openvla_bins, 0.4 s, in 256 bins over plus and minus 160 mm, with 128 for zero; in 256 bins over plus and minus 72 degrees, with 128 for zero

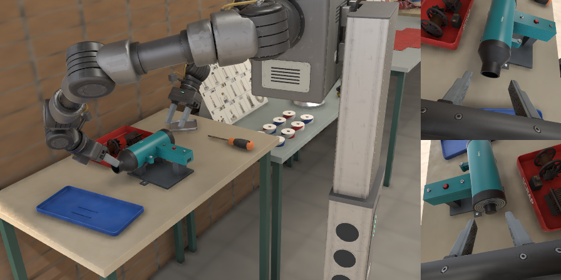R -124 -62 1667, -37 91 -17, -80 -22 56, 50. L -314 60 1441, 44 39 81, 81 22 -54, 64. Base. Camera 791, -4 -90 -44

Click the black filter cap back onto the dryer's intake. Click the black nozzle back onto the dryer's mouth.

139 86 126 128 128 128 117 114 101 96 128 128 128 148 128 128 128
